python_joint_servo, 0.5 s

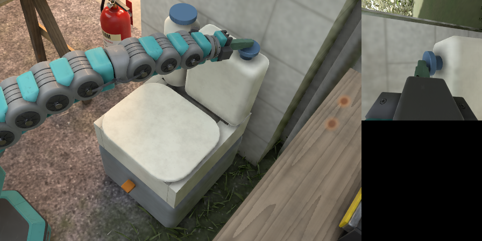R joints -23 19 -1 9 1 4 90, 925 392 751, 88 39 -26, -24 -11 -96, 0. Torso joints 184. Camera 614 -363 1447, 10 56 -82, 99 -7 7
arm.servo_j([-0.400, 0.332, -0.013, 0.155, 0.011, 0.073, 1.577])
arm.gripper.move(0.000)
torso.move(0.184)

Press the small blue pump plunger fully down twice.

arm.servo_j([-0.402, 0.335, -0.013, 0.171, 0.013, 0.055, 1.574])
